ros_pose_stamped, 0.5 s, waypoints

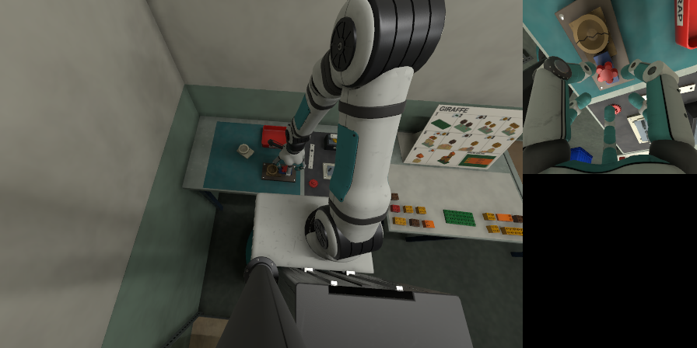R 376 91 886, -1 -1 -100, 22 -98 1, 63, tips 0 -43 147, 36 -12 147, 22 30 147, -22 30 147, -36 -12 147. Base. Camera -1 192 1689, 37 2 -93, 7 -100 0
pose: {position: {x: 0.3758, y: 0.0907, z: 0.8860}, orientation: {x: 0.994, y: 0.109, z: -0.004, w: 0.004}}
gripper: {position: 0.0627}
thumb: {thumb_x: 0.0000, thumb_y: -0.0430, thumb_z: 0.1471}
index: {index_x: 0.0357, index_y: -0.0115, index_z: 0.1471}
middle: {middle_x: 0.0223, middle_y: 0.0303, middle_z: 0.1471}
ring: {ring_x: -0.0223, ring_y: 0.0302, ring_z: 0.1471}
little: {little_x: -0.0356, little_y: -0.0116, little_z: 0.1471}
base: {forward: 0.0000, left: 0.0000, turn_left: 0.000}

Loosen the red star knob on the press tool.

pose: {position: {x: 0.3749, y: 0.1000, z: 0.8725}, orientation: {x: 1.000, y: -0.008, z: -0.001, w: 0.001}}
gripper: {position: 0.0536}
thumb: {thumb_x: 0.0000, thumb_y: -0.0351, thumb_z: 0.1461}
index: {index_x: 0.0329, index_y: -0.0110, index_z: 0.1470}
middle: {middle_x: 0.0201, middle_y: 0.0286, middle_z: 0.1471}
ring: {ring_x: -0.0201, ring_y: 0.0286, ring_z: 0.1471}
little: {little_x: -0.0329, little_y: -0.0110, little_z: 0.1470}
